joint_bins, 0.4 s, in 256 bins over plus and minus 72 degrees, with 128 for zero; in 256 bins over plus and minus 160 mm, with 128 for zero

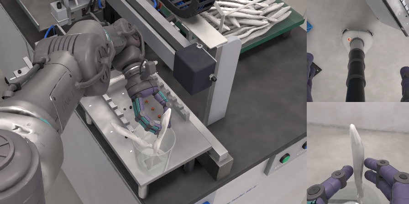R joints 79 -4 -15 28 -26 -105 -138, 321 -289 1051, -69 -61 -39, -71 68 18, 11, tips 0 -10 97, 8 12 97, -8 11 98. L joints 130 11 72 81 130 89 -27, 326 17 1295, 0 0 -100, 0 -100 0, 83, tips 0 50 96, 8 -49 97, -8 -49 97. Torso joints 524. Camera -145 -352 1657, 64 11 -76, 20 -98 3

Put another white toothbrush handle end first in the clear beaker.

128 128 128 128 128 128 128 82 128 120 128 128 136 128 128 135 127 128 128 128 128 128 128 128 255 128 128 128 128 128 128 128 128 128 128
